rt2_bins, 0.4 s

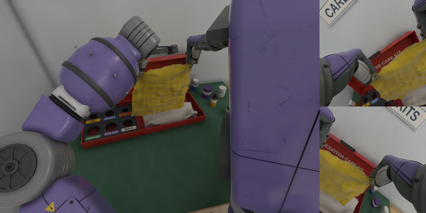R 527 -224 267, 25 -8 -97, 92 -30 26, 0, tips 13 40 125, 22 49 125, 3 50 126, -13 47 121. L 595 -46 263, 24 -9 -97, -90 36 -26, 0, tips 15 -34 122, 21 -45 124, 4 -43 123, -13 -47 122. Base. Camera 163 197 550, 58 -45 -68, -61 -79 0

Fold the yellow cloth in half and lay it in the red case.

0 130 125 128 128 128 128 255 128 128 128 128 128 128 128 128 128 128 128 128 129 124 128 128 128 128 255 128 128 128 128 128 128 128 128 128 128 128 128 128 128 128
